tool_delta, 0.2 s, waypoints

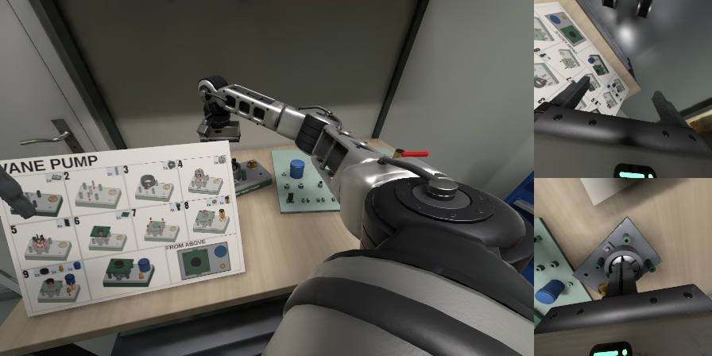R -135 311 522, 0 100 0, -100 0 -2, 3. L -309 149 104, 0 100 0, -61 0 -79, 110. Base. Head -52 36. Camera 437, 0 59 81, 100 0 0

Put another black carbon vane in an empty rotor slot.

R500500507500500500497 B500500500 E500500
